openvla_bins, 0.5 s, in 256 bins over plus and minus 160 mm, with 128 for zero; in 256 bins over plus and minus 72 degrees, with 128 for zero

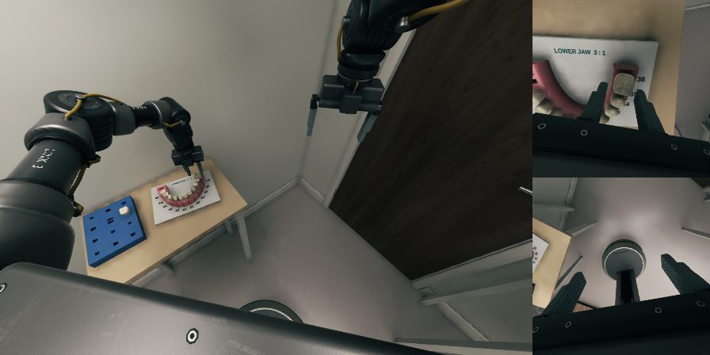R 166 -108 452, 0 64 77, 98 14 -11, 110. L -310 -26 818, -1 64 76, 97 -19 17, 40. Base. Camera 702, 0 -64 -77

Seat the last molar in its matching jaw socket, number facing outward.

128 128 128 128 128 128 255 56 161 92 128 119 118 109 128 128 128
